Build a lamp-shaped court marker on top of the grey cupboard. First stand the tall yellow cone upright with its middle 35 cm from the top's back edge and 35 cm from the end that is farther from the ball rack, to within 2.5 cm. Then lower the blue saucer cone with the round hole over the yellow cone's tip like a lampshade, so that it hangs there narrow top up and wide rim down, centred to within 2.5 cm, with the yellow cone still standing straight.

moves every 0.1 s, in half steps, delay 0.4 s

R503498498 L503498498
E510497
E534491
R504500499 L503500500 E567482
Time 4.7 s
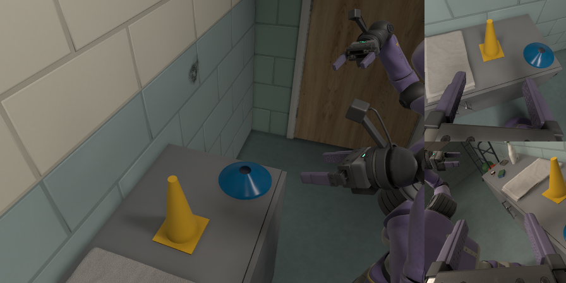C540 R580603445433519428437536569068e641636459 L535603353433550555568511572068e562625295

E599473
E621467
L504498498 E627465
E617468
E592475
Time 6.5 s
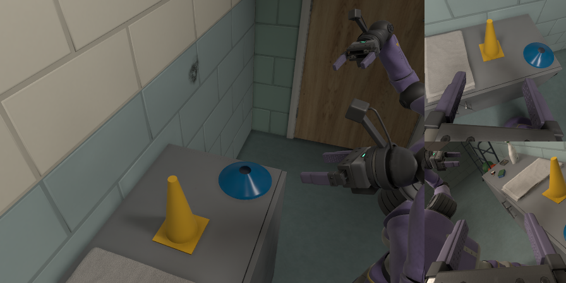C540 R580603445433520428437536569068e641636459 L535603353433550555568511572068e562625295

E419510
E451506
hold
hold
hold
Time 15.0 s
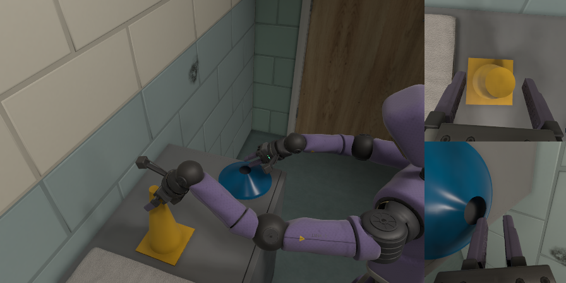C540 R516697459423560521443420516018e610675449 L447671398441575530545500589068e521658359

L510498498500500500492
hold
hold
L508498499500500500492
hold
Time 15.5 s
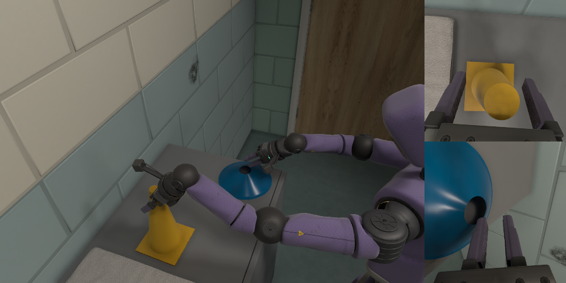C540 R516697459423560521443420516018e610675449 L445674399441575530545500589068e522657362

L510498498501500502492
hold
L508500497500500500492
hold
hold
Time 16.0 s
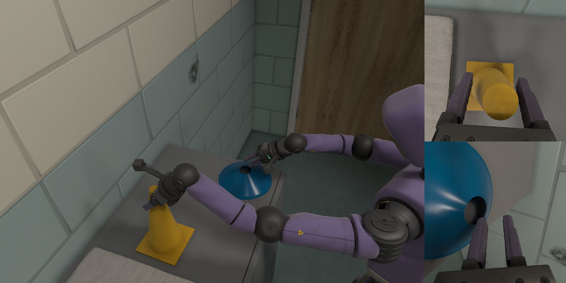C540 R516697459423560521443420516018e610675449 L445674399441575530545500589046e522656363

hold
L508500497500500500492
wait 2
L513484500
L520468501500502500500
L538454505500508500500
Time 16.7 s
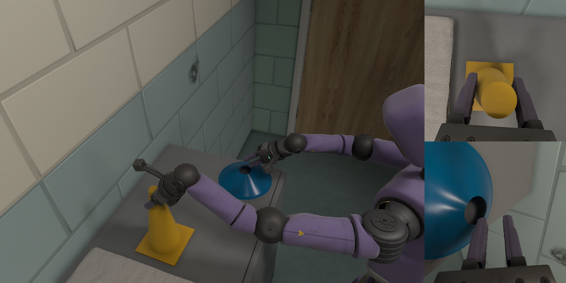C540 R516697459423560521443420516018e610675449 L445674399441575530545500589041e522657362

L558452508500514500500
L574468511501524502500
L585486516502530499500
L587498517501532497500
L589502516499534498500
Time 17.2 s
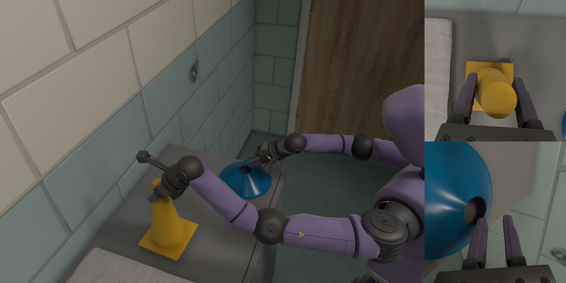C540 R516697459423560521443420516018e610675449 L450667400442575532549500587041e522656361

L587508517500532500500
L580514515500530500500
L562516511499524498500
L543514508501516497500
L525508504
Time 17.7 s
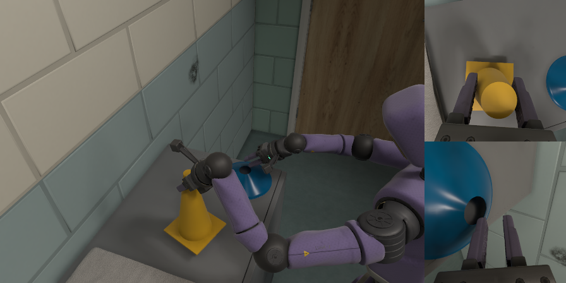C540 R516697459423560521442420516018e610675449 L472664405453575547571501571041e522662348

L511502500500502500500
hold
hold
L502510499
L502522499
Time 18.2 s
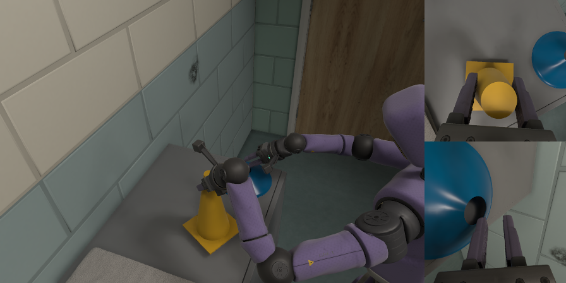C540 R516697459423560521442420516018e610675449 L483668407461575553580500560041e523665341

L502526499
L501524497500502500500
L501514497
L504504499500500500527
hold
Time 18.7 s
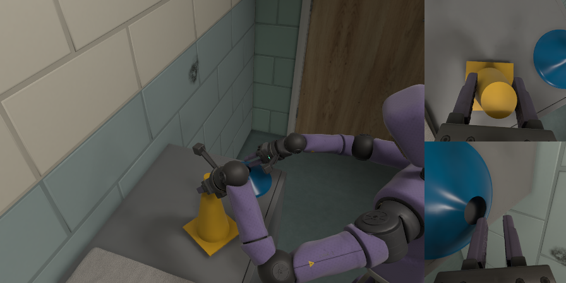C540 R516697459423560521443420516018e610675449 L483671407461575553580500559041e523666340

hold
hold
hold
hold
R504500499 L506496498
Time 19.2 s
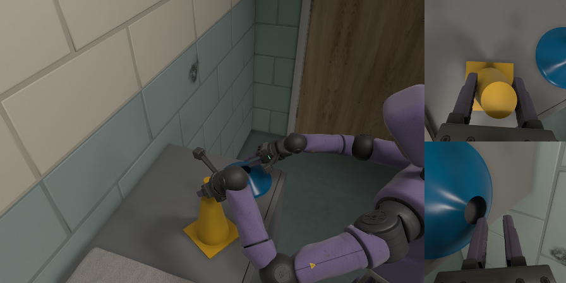C540 R516697459423560521443420516018e610675449 L483674407461575553581500559048e524666338

R496512501 L511486490
R487524505501502502500 L518472480
R481532507 L526456467503500497500
R477536508500504500500 L532448459506502493500
R479530508 L527466464514504486500
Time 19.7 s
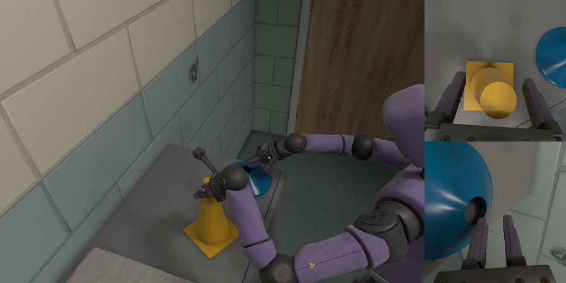C540 R516697459423560521443420516018e609676449 L483674407461575553581500559068e524666338

R481522507 L521488475520506480500
R483518506 L517500481524508478500
R488514502501500502482 L515502484524508478500
L517500481524508478500
R508498497 L517498481524508478500
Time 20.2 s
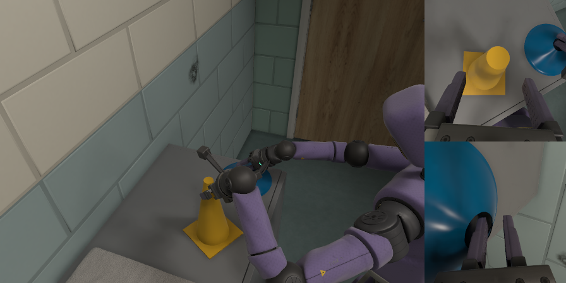C540 R509706462423559523443420517018e603676442 L489664399468573560582489557068e526661330

L515498482523506477500
L515500482523506477500
L515502482524506478500
L513500484523506481500
L511498490516506486500
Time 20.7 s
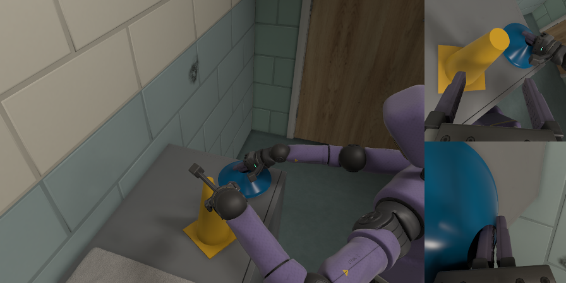C540 R506709463422558523444419517003e596674435 L492664394487563577580461545068e535649317

L508498493511504490500
L507498495
hold
hold
hold
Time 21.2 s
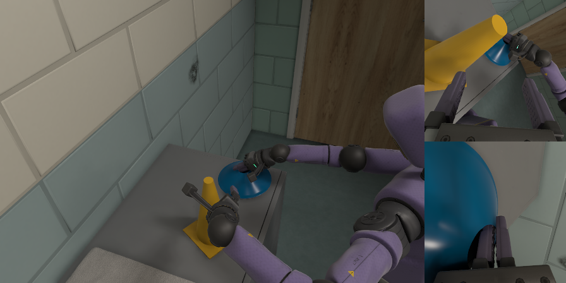C540 R506709463422558523444419517002e596674434 L494665390501548588573440532068e538648314

R509482495 L509502501506500493469
R511460490499500496500 L512502504511498490500
R511436477499498498500 L515502505516498486500
R510418462500494500500 L519502506521498482500
R507414449499488503500 L522504507522496479500
R504414437500482504500 L522504509523496477500
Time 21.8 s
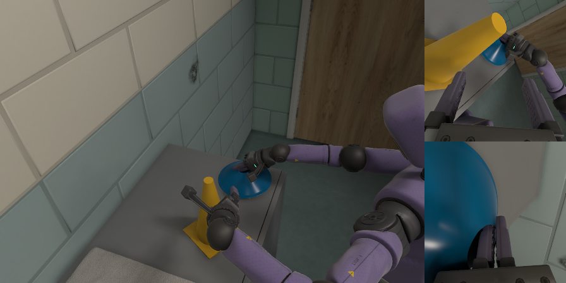C540 R506708463423559523444419517002e597674435 L495665390503545589571436530068e539649313

R503414433500480504500 L521504509525496476500
R502416431500480504500 L520504508525496476500
R500416432500480504500 L520504508525496476500
R501416434500480504500 L521504509525496476500
R503424433500476504500 L520506508525496476500
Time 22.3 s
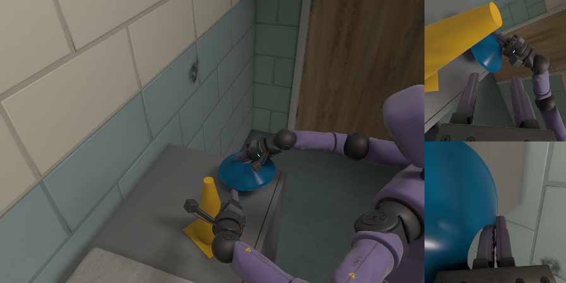C540 R506688452421559517443419513002e600667442 L499666392507526596557420518037e541650311

R504434437500474506500 L520506508526496478500
R504452454502478506500 L520504508526496478500
R505472473501484504500 L520504508525496476500
R504488488499492503500 L518504508525496476500
R505496496 L517504506525496476500
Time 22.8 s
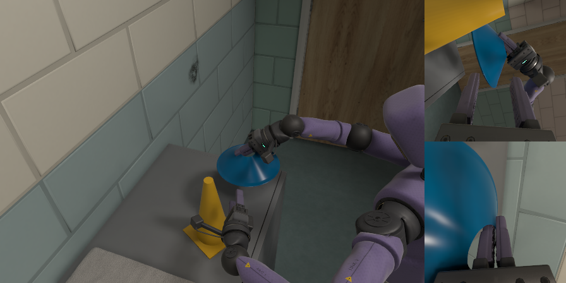C540 R506666434417556501444417502002e598657440 L504668395506500600536407498037e541653310

L519504506525498476500
L517504506525496476500
L515504505524496478500
L514504503521496482500
L514504503515498484500
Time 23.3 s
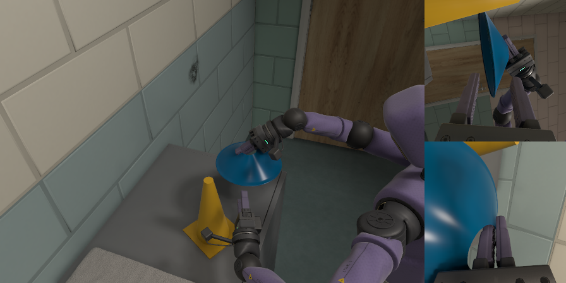C540 R506659427416554491447416495002e597655439 L508670397499475597514404476037e540657310

L511502502512498487500
hold
L504498500504500499500
hold
hold
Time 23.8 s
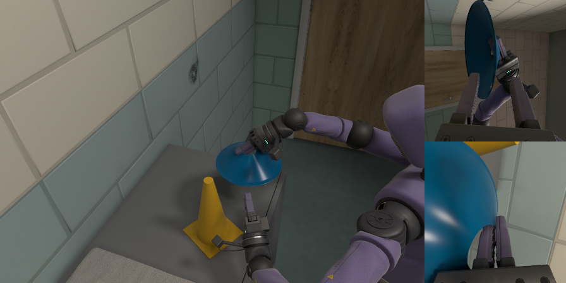C540 R506659427416554491447416495002e597655439 L511671398489457590497410456037e537660314

L502490512
L503484525
L502480533
L500478536
L502478533
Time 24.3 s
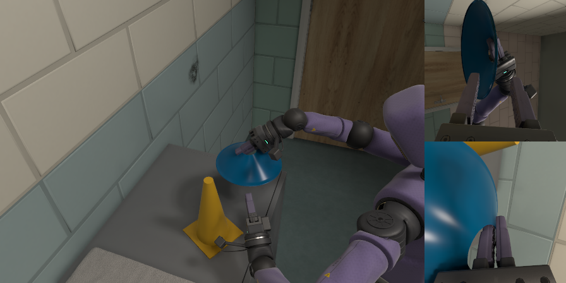C540 R506659427416554491447416495002e597655439 L512671399487454588494412453037e536660315

L503482526
L504488516
hold
hold
L504498499501500502463
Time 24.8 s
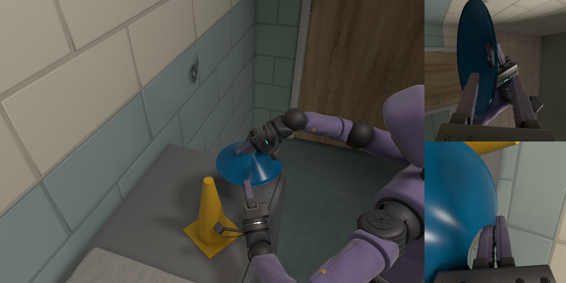C540 R506659427416554491447416495002e597655439 L511667407487454588494412453037e533661319

hold
hold
hold
hold
hold
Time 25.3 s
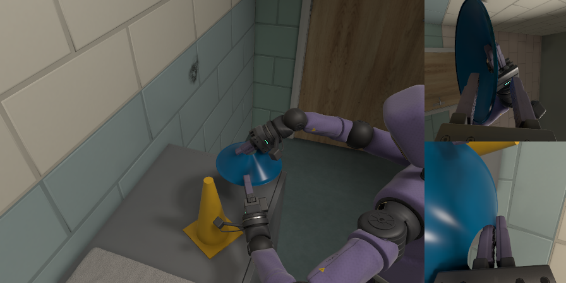C540 R506659427416554491447416495002e597655439 L511665409487454588495412453034e532661320

hold
hold
R504498499501498502511
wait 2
L504498499
R513494500
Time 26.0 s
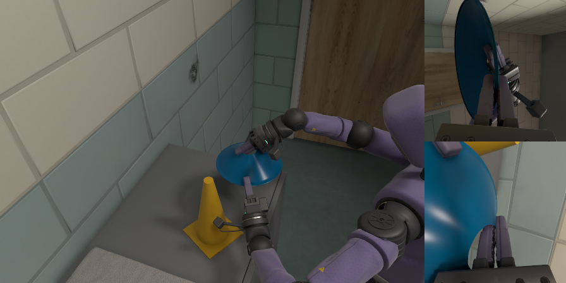C540 R506659427416554491446416495002e597655439 L511665409487453588496412453005e532661320

R524486502
R537478503e513506517
R548472508
R552476526500500500540
R558484549500500500540
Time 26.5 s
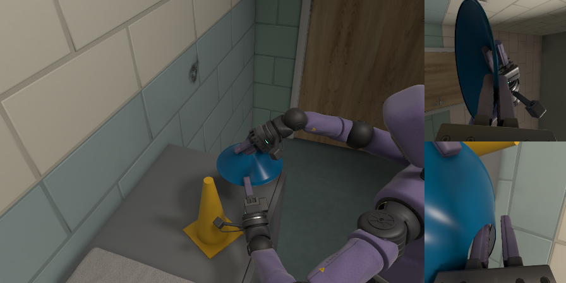C540 R506658427416554490447416495013e598655440 L511665409488454588495412453005e532661320

R560490565500500500540
R558490570500500500540
R549492559502500499540 L501492497500496500500
R537494542 L500480496500492500500
R523496523 L498466488500486500500
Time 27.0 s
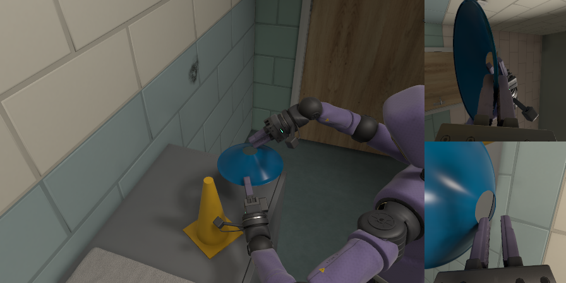C540 R518653433416553490447415494013e606656448 L511665409488454588495412453005e532662320

R512498510 L490454478501478502500
L476454464503474501500
L455466448503474501500
L440482437501478502500e523500475
L435494432500484500500e519502482
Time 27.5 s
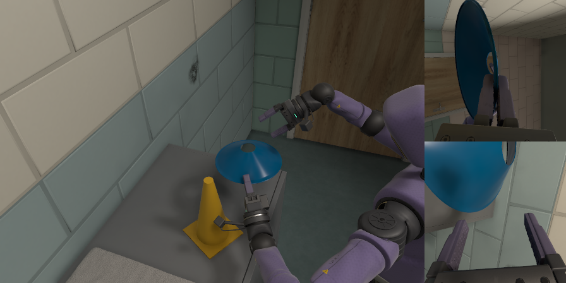C540 R529651447416553491447415494068e615657455 L510661408482454587498412453005e534661317

L438504435502486499500e508500493
L445516443502488499500
L461526459500492500500
L485532482500496500500
L499526496
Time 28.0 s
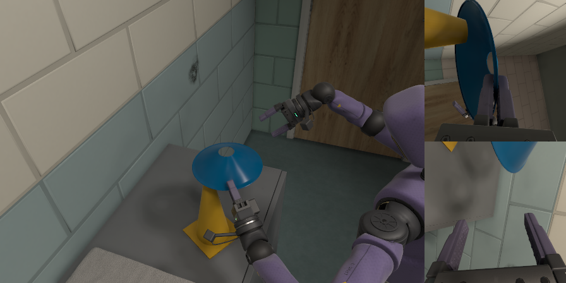C540 R529651447416554491447416494068e616657456 L497654394465453581509412453005e542659309

hold
L504500500
hold
hold
L501512502499500503500
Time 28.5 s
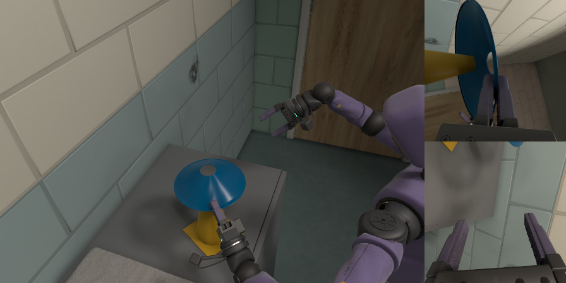C540 R529651448416554491447416494068e616657456 L488661385459453578511412453004e541659309

L501528502500500504500
L501540502500500504500
L503544501
L503542501
L502540499
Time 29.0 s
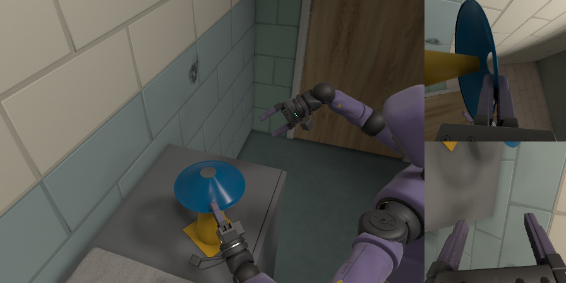C540 R529651448416554491447416494068e616657456 L488664385460453579513412454004e540659310

L504534499
L504526499
L504520500
L503516501
L502508499
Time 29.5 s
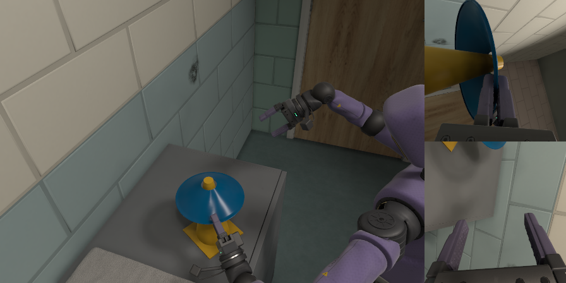C540 R529651448416554491447416494068e616657456 L487676386461452579514412454004e535661316

hold
hold
hold
hold
hold
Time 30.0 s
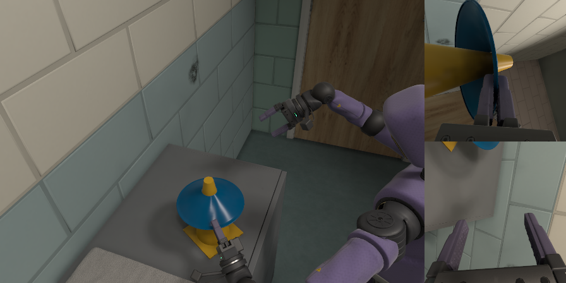C540 R529651448416554491447416494068e616657456 L487681386461453579514412454004e533663319

L503496501
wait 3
L502496499500500500540
L502496499500500500540
L504498499500500500540
L504498499500500500532
hold
hold
L508498493
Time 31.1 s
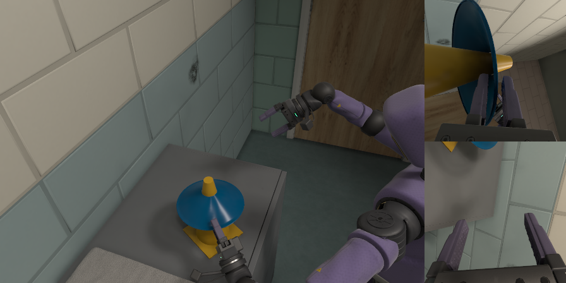C540 R529651448416554491447416494068e616657456 L487680386461453579513412454023e533663319

L514500480
L520500463500500500520
L526496448
L525484435501500502500
L521470430e544484456
